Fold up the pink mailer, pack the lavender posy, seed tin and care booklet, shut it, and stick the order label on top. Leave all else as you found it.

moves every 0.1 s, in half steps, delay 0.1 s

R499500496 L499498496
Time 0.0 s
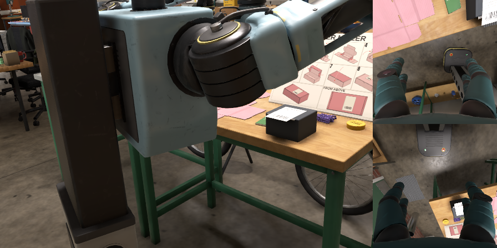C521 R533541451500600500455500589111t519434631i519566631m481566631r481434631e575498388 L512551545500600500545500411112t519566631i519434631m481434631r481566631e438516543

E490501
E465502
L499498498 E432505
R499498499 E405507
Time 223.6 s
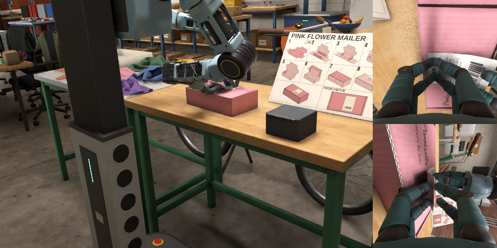C521 R521585599573534559526406522006t518486631i519509630m481510631r481485630e532548513 L538591611501600500423501437000t519504631i519494630m481495630r481506630e464519628

R496500495
R493498493t500498500i500502500m500502500r500498500
R490498490t500495500i500505500m500505500r500495500
R486498488
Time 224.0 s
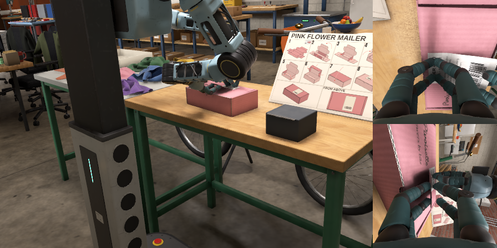C521 R521585598573534559526406522011t518483631i519510630m481512631r481482631e532548512 L538591611501600499423500437000t519504631i519494630m481495630r481506630e464519628

R500500500 L498500499500500500500
R502500501
Rr500502499
L498500499
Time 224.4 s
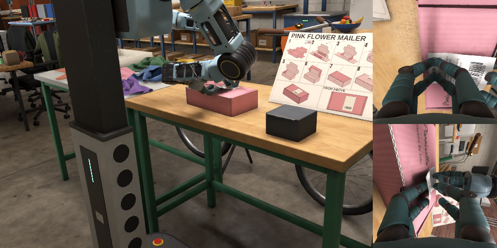C521 R521585598573534559526406522016t518481631i519513630m481515631r481480631e532548512 L538591611501600499422500437000t519505631i519494631m481495630r481506630e464519628

hold
hold
hold
R500500500 L496500499502500501500t500493496i500511495m500509496r500491496
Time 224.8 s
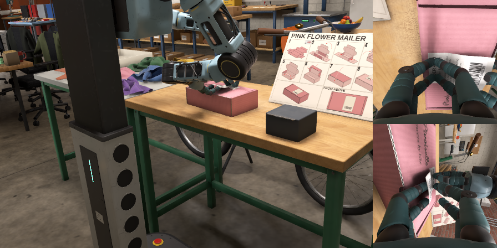C521 R521585598573534559526406522016t518481631i519514630m481515631r481481631e532548512 L538590611501600499422500437000t519505631i519494631m481495630r481506630e464519628

R502500501 L493498500t500500499i500502498m500501499r500498499
R503500502 L493500500500500503500t500508500i500494500m500493501r500507501
R503500502 L494504501t500510500i500491500m500491501r500509501
L496512499
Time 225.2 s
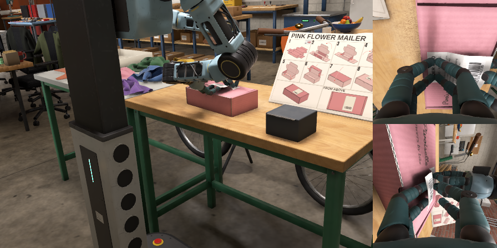C521 R521585599573534559526406522016t518481631i519514630m481515631r481481631e532548512 L537591612500600500422500437004t519511631i519491630m481490630r481510631e464519628

Rt500501500 L498520499m500494501
L498520499i500494501m500494501
Li500493502m500493502r500504501
Lm500492502
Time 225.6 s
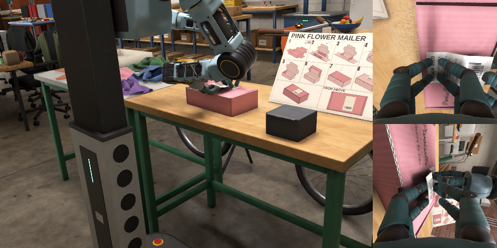C521 R521585598573534559526406522015t518482631i519514630m481515631r481481630e532548512 L537591611500600500423500437009t519514630i519488629m481489629r481512630e464519627

Lt500502501i500492503m500492503r500505502
Rt500499500 Lt500503501m500491503r500506502
Lt500503502i500491504
Li500490504m500490504r500507502
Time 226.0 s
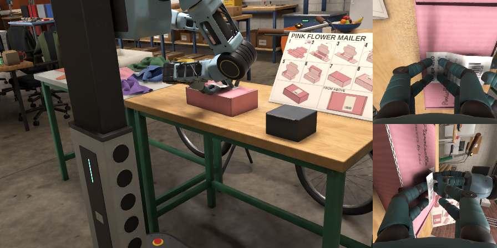C521 R521585598573534559526406522016t518482631i519514630m481515631r481481630e532548512 L537591611500600500423500437009t519514630i519488629m481489629r481512630e464519627

Lm500489504
Lt500504502i500489504m500489504r500507502
Li500488504m500488504
Lt500505501r500506502
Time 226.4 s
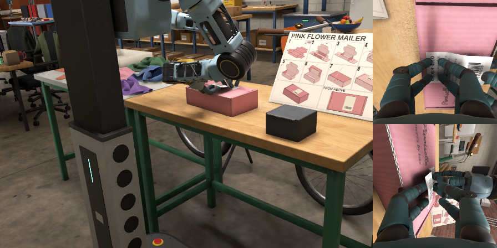C521 R521585598573534559526406522016t518481631i519514630m481515631r481481630e532548512 L537591611500600500423500437009t518513631i519488630m481488630r481515631e464519627

L499520502t500506502i500487504m500487505
Lm500486505
Li500486505
Li500486504m500485504r500505502
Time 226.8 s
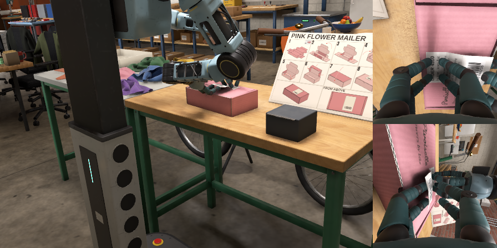C521 R521585598573534559526406522016t518481631i519514630m481515631r481481630e532548512 L537591611500600500423500437012t518515631i519487630m481487630r481516631e464519627

Lt500505501i500486504m500485504r500504502
Rr500499500 Li500486504
Lm500485505r500503502
Li500485504m500484505
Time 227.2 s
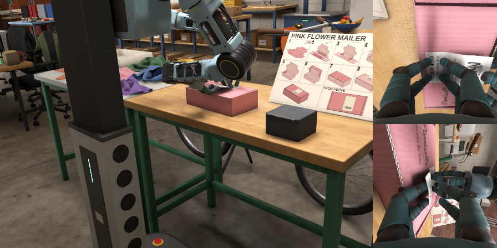C521 R521585598573534559526406522016t518481631i519514630m481515631r481480630e532548512 L537591611500600500423500437015t518518632i519486631m481487631r481516632e464519628

Lt500501500m500484504r500503501
Lm500484504r500503501
Lt501500500
Lt501499500m500483504r500502501
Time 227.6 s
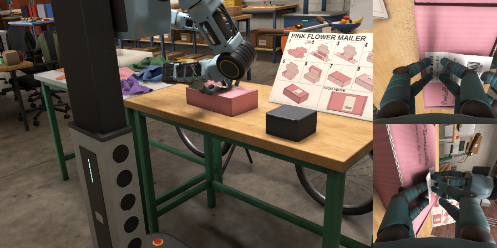C521 R521585598573534559526406522016t518481631i519514630m481515631r481480630e532548512 L537590611500600500423501437016t519518632i519486631m481486631r481516632e464519628

Lt500498500i500485504
hold
Rr500501500 Lt499498500m500483504
Rt500501501 L500522503499500502500r500502500
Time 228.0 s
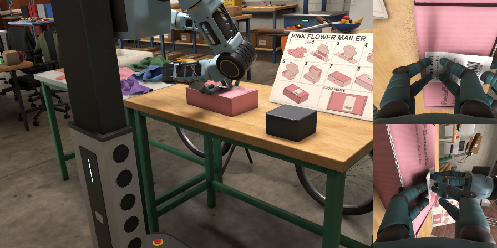C521 R521585598573534559526406522016t518481631i519514630m481515631r481480630e532548512 L537590611501600500423501437014t519516632i519486631m481486631r481516632e464519628

hold
Li500485504m500482504
Lr500501500
Rt500499500 L502522504t500500499
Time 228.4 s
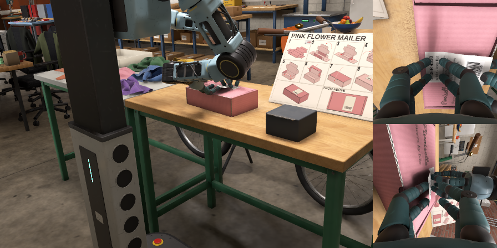C521 R521585598573534559526406522015t518482632i519514630m481515631r481481631e532548512 L537590611501600501423501437014t518515632i519485631m481485631r481517632e464520628

hold
R507504505t500499499 Lr500499500
Li500485503
R507504505t500499499
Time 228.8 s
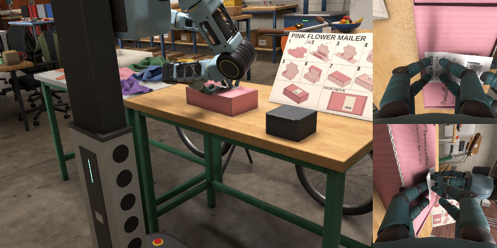C521 R521585598573534559526406522016t518481631i519514630m481515631r481481630e532548512 L537590611501600501423501437014t518515631i519485631m481485631r481516631e464519628

Rr500500501
hold
hold
Rt500501500 Li500487503r500499499
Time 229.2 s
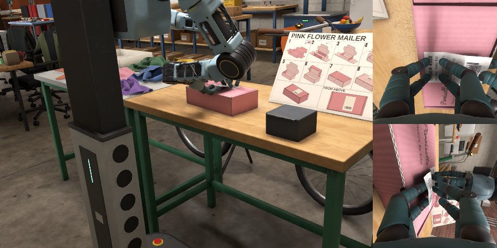C521 R521585599573534559526406521017t518480631i519514630m481515631r481482631e532548512 L537590611501600501423501437015t518515631i519484631m481484631r481515631e464519628

Rr500499500
Rr500498500
Li500488503
Lr500500501
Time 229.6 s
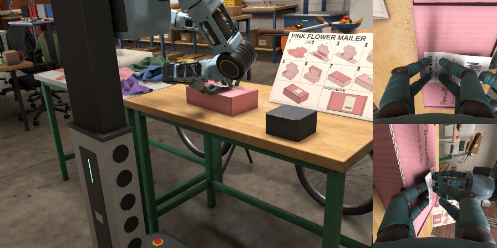C521 R521585599573534559526406522016t518481631i519514630m481515631r481481631e532548512 L537590611501600501423501437015t518515631i519484631m481484631r481514630e464519628

Lm500484504
Rt500500501
Li500489503m500485503
Lr500501500
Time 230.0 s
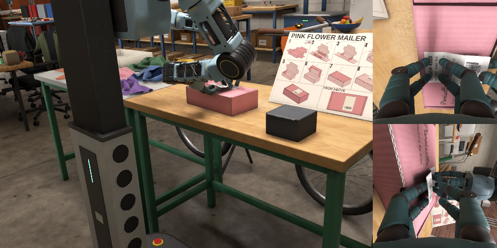C521 R521585599573534559526406522016t518482631i519514630m481515631r481480631e532548512 L537590611501600501423501437015t518515631i519484631m481484631r481514631e464519628

hold
Rr500500499 Li500489504
Li500489504m500485504
Rt500501499 Li500489504
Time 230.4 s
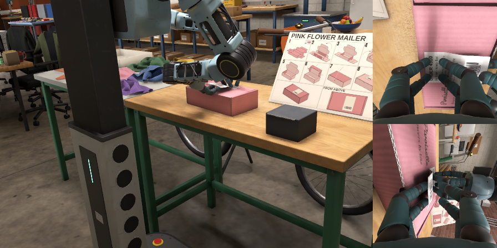C521 R521585599573534559526406522016t518481632i519514630m481515631r481480630e532548512 L537590611501600501423501437014t518515631i519485631m481484631r481515631e464519628

Li500489504
hold
Lm500486504
hold
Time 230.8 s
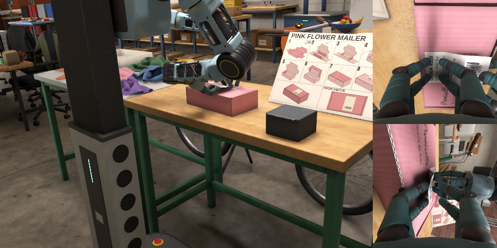C521 R521585599573534559526406522015t518482631i519514630m481515631r481480630e532548512 L537590611501600501423501437014t518515631i519485631m481485631r481515631e464520628

hold
Rr500500501
Lm500485504
Rr500501501
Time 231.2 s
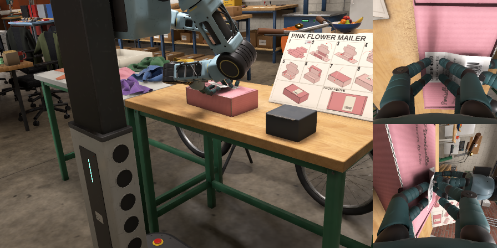C521 R521585599573534559526406522015t518482631i519514630m481515631r481480631e532548512 L537590611501600501423501437013t518515631i519486631m481485631r481515631e464520628

hold
hold
hold
hold
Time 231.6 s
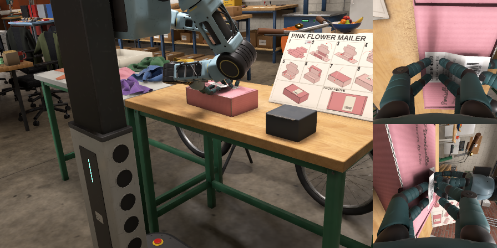C521 R521585599573534559526406522015t518482631i519514630m481515631r481481631e532548512 L537590611501600501423501437013t518515631i519486631m481485631r481515631e464520628

hold
Rr500500499 Li500487504
hold
Rr500499499
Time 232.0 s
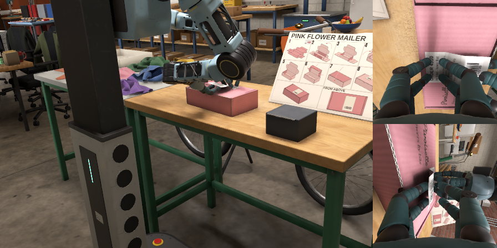C521 R521585599573534559526406522015t518482631i519514630m481515631r481481630e532548512 L537590611501600501423501437013t518515631i519485631m481485631r481515631e464520628

Rr500499500
hold
hold
hold
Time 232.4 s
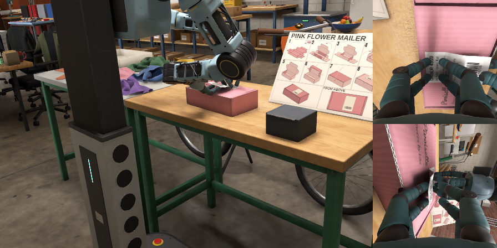C521 R521585599573534559526406522015t518482631i519514630m481515631r481480630e532548512 L537590611501600501423501437013t518515631i519485631m481485631r481515631e464520628

R500500497
R496500495
R493500493
R491500491
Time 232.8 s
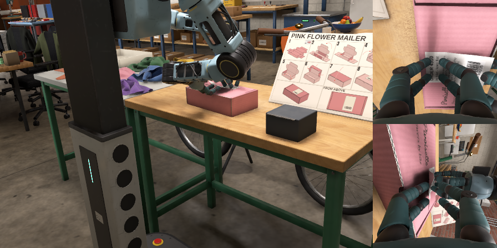C521 R521585598573534559526406521015t518482631i519514630m481515631r481479631e532548512 L537590611501600501423501437013t518515631i519486631m481485631r481515631e464519628

R490500490 Li500486503
R486500488
R503502500r500504498 L503500500500500500500i500485504m500484505
Rr500505498 Lm500483505
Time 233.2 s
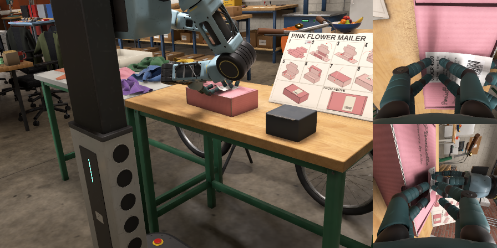C521 R520585597573533560526406521015t518482631i519514630m481515631r481477632e531548512 L537591611501600501423501437013t518515631i519485631m481486631r481515631e464519628

R508500503r500506498
L500504500i500495501
Li500499500m500491501
Li500502499m500493501
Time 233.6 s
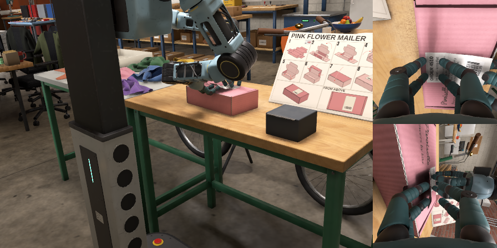C521 R521585598573534559526406522015t518482631i519514630m481515631r481482630e532548512 L537590611501600501423502437023t518515631i519476634m481478634r481515631e464519628

Rt500495500i500508500m500508500r500495500 Li500507498m500502499r500499500
R502496501i500509500r500493500 L494502501498500503500t500497499i500514496m500512496r500494498
R502492504r500492501 L493500503t500494498i500518494m500517494r500489496
Rr500493501 L492502501t500494498i500515494m500516494
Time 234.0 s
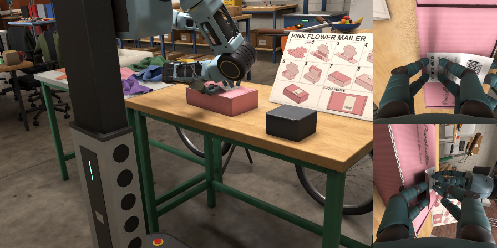C521 R521585598573534559526406522027t518478631i519521631m481522631r481477630e532548512 L537590611500600500423500437009t518513630i519487631m481486631r481511630e464519628

Ri500502501r500494501 L491508499t500502501i500498500m500499500r500504501
Rr500495500 L492516497r500507503
R498498499 L495524497i500492503
Rt500502500i500496499m500496499r500503499 L498524499m500494502
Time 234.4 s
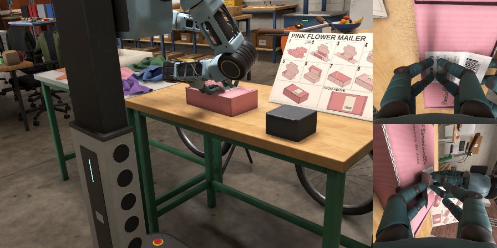C521 R521584598573534559526406522030t518477631i519523631m481523631r481473631e532548512 L536591611500600500423500437006t518512630i519490629m481490629r481511630e464520628

Rt500503499i500494498m500494498r500507499 Lt500503502i500495503m500493503r500504502
Ri500495499m500495499 Lt500504502i500494503m500493503r500505502
Rt500502500i500497499m500496499 Li500493503m500492503
Rt500498501i500504501m500504501r500499501 Lt501505502m500491503r500506502
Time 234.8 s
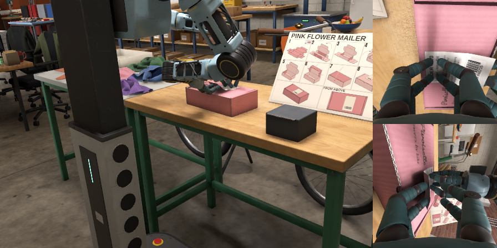C521 R521584598573534559526406522022t518479630i519518630m481518630r481479630e532548512 L536591611500600500423500437006t518512630i519489629m481490629r481511630e464520628

Ri500505501r500498502 Li500492504m500490504r500507503
Rr500497502 Lt501506503i500491504m500489504
Li500490504m500488505r500508503
Lt500507503i500489504m500487505r500509503
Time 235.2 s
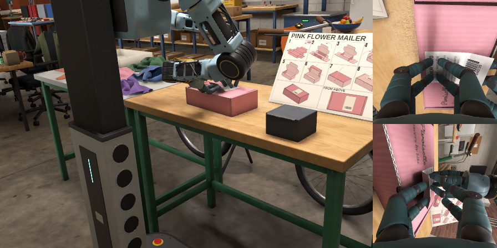C521 R521584598573534559526406522029t518477631i519522631m481522631r481476632e532548512 L536591611500600500423500437007t519512630i519489630m481490629r481512630e464520628

Li500488505m500486505
Lm500485505r500509503
R502500501 Lt500508503i500487505m500484505r500509503
Li500486505m500484505
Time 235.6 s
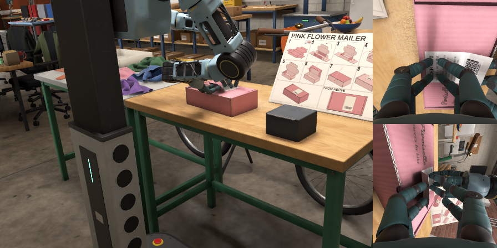C521 R521584598573534559526406522029t518477631i519523631m481522631r481476632e532548512 L536591611501600500423500437007t519513631i519489630m481489630r481514631e464520628

Lt500508502i500485504m500483504
Rr500501499 Lt500508502i500484504m500483504r500509502
Lt500508502i500484504m500482504
L499526502i500483504
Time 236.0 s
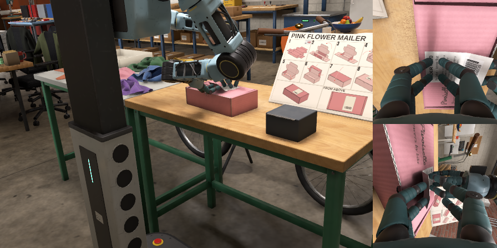C521 R521583598573534559526406522029t518477631i519523631m481522631r481477631e532548512 L536591611501600500423500437010t519515631i519488630m481487630r481515631e464520628

Lm500482504r500507502
Li500483504
Li500483504r500506502
Li500483504m500482504r500505502
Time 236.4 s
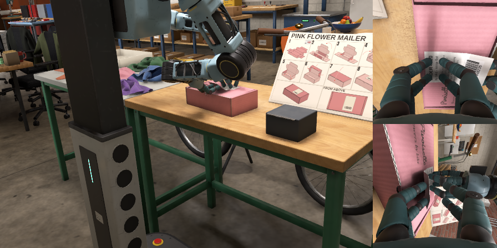C521 R521583598573534559526406522029t518477631i519523631m481522631r481477631e532548512 L536591611501600500423501437012t519515631i519487631m481486630r481516631e464520628

Li500482504
hold
Li500482504m500482505r500505502
Lt501505501i500482504
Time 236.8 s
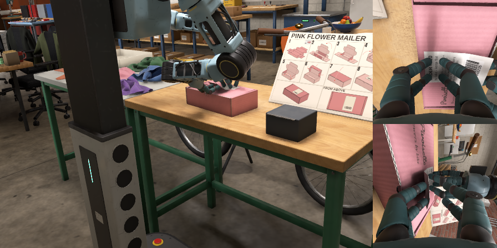C521 R521583598573534559526406522029t518477631i519523631m481522631r481477631e532548512 L536591611501600500423501437013t519516632i519487631m481486630r481515631e464520628

hold
Li500482504
Lt500504501i500482504
Lr500504502
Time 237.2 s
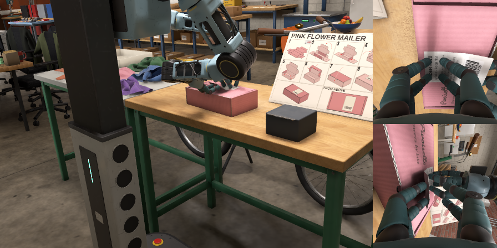C521 R521583598573534559526406522029t518477631i519523631m481522631r481477631e532548512 L536591611501600501423501437014t519516631i519486631m481486631r481515632e464520628

Lt500503501
Lm500481504r500504501
hold
Lt500502501m500482505
